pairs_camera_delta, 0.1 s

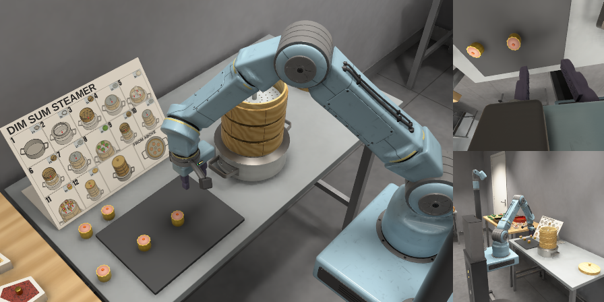R -97 79 1255, -1 71 70, 70 -50 51, 48. Base. Camera 1085, 1 -71 -70

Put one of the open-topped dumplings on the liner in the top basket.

position x=-19 y=+49 z=+11 rotation rx=+0.0 ry=-0.1 rz=+0.1 | base forward=+0 left=+0 turn_left=+0.0
